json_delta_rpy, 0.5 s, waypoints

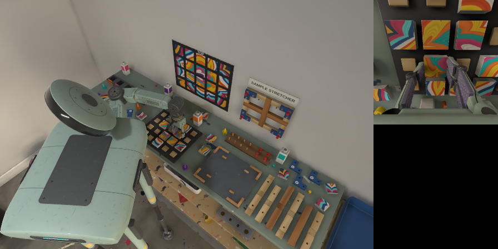R 480 -265 38, 0 0 -100, 58 81 0, 49. Base. Camera -377 -422 1162, 63 8 -77, 7 -100 -4

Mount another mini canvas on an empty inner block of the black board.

{"arm": {"position": {"x": 0.1, "y": 0.0, "z": -5.3}, "grip": 0.49}}
